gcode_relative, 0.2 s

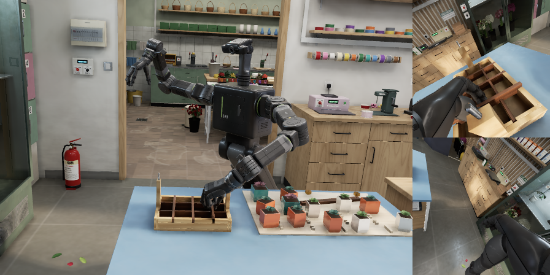R 326 -438 410, 0 0 -100, 100 0 0, 96, tips 15 -12 123, 21 106 124, 4 106 125, -13 107 122, -28 104 102. L 558 345 57, -14 -22 -96, -70 71 -6, 4, tips 15 -36 125, 23 -56 126, 6 -55 125, -10 -43 57, -22 -41 52. Base. Camera 1499 1213 657, -69 -67 -26, -71 71 5

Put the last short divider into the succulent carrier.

T2 G91 G1 X-0.4 Y0.2 Z0.1 A-0.4 B0.3 C0.5 S0.3
